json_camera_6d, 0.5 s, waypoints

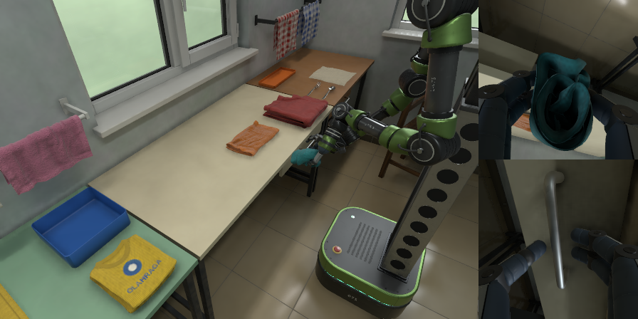R 390 -86 1583, -78 -11 61, -25 -85 -47, 28, tips 0 -23 145, 12 22 146, -12 22 146. L 311 -1 1231, -32 57 76, -33 68 -65, 23, tips 0 20 146, 12 -20 147, -12 -20 147. Base. Camera 979, -3 -78 -62
{"right": {"position": [0.390, -0.086, 1.583], "rotation": [-0.570, 0.523, -0.634, -0.251, -0.845, -0.471], "gripper": 0.028, "thumb": [0.000, -0.023, 0.145], "index": [0.012, 0.022, 0.146], "middle": [-0.012, 0.022, 0.146]}, "left": {"position": [0.311, -0.001, 1.231], "rotation": [0.887, 0.461, 0.032, -0.332, 0.683, -0.650], "gripper": 0.023, "thumb": [0.000, 0.020, 0.146], "index": [0.012, -0.020, 0.147], "middle": [-0.012, -0.020, 0.147]}, "base": [0.000, 0.000, 0.000]}

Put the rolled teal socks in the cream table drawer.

{"right": {"position": [0.390, -0.086, 1.583], "rotation": [-0.570, 0.523, -0.634, -0.251, -0.845, -0.472], "gripper": 0.014, "thumb": [0.000, -0.012, 0.142], "index": [0.012, 0.013, 0.144], "middle": [-0.012, 0.014, 0.144]}, "left": {"position": [0.311, -0.001, 1.230], "rotation": [0.887, 0.461, 0.032, -0.332, 0.683, -0.650], "gripper": 0.023, "thumb": [0.000, 0.020, 0.146], "index": [0.012, -0.020, 0.146], "middle": [-0.012, -0.019, 0.147]}, "base": [0.000, 0.000, 0.000]}
